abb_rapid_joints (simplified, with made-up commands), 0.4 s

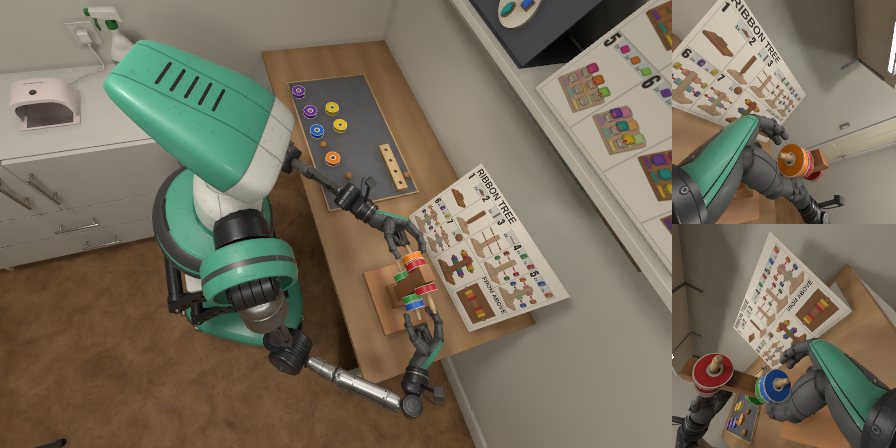R joints 16 24 41 88 101 -94 29, 458 -376 930, 1 100 5, 98 0 -21, 62, tips 15 8 125, 24 85 125, 6 85 126, -10 40 65, -22 40 57. L joints 45 10 -57 113 10 -39 125, 458 -224 1027, 0 -100 4, -98 1 19, 61, tips 15 -9 124, 24 -84 125, 7 -84 125, -10 -41 65, -21 -39 58. Torso joints 199. Base. Camera 92 -413 1783, 24 37 -90, 94 -30 13
T_ROB_R: MoveAbsJ [15.7,24.1,40.7,87.8,101.1,-94.2,28.8], v10, fine, tool0;
T_ROB_R: g_MoveTo 61.8;
T_ROB_R: Set_thumb [14.9,8.3,124.5];
T_ROB_R: Set_index [24.0,85.1,125.5];
T_ROB_R: Set_middle [6.5,85.2,125.6];
T_ROB_R: Set_ring [-9.8,40.3,64.6];
T_ROB_R: Set_little [-21.7,39.6,57.5];
T_ROB_L: MoveAbsJ [45.0,9.5,-56.5,112.8,9.9,-38.7,125.5], v10, fine, tool0;
T_ROB_L: g_MoveTo 60.5;
T_ROB_L: Set_thumb [14.8,-8.9,124.4];
T_ROB_L: Set_index [24.3,-84.4,125.5];
T_ROB_L: Set_middle [6.9,-84.4,125.1];
T_ROB_L: Set_ring [-9.8,-40.7,64.5];
T_ROB_L: Set_little [-21.3,-39.0,57.6];
Set_torso [198.8];
Set_base [0.0,0.0,0.0];

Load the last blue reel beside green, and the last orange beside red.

T_ROB_R: MoveAbsJ [15.3,29.7,45.7,86.2,105.1,-99.8,30.4], v150, fine, tool0;
T_ROB_R: g_MoveTo 62.1;
T_ROB_R: Set_thumb [14.8,8.5,124.5];
T_ROB_R: Set_index [24.0,85.4,125.4];
T_ROB_R: Set_middle [6.4,85.4,125.6];
T_ROB_R: Set_ring [-9.8,40.1,65.2];
T_ROB_R: Set_little [-21.7,39.6,59.5];
T_ROB_L: MoveAbsJ [45.8,23.0,-54.9,121.3,18.1,-37.4,123.7], v200, fine, tool0;
T_ROB_L: g_MoveTo 60.8;
T_ROB_L: Set_thumb [14.9,-8.8,124.4];
T_ROB_L: Set_index [24.3,-84.6,125.5];
T_ROB_L: Set_middle [6.8,-84.6,125.1];
T_ROB_L: Set_ring [-9.8,-39.7,65.5];
T_ROB_L: Set_little [-21.3,-39.0,59.6];
Set_base [0.0,-0.2,0.0];
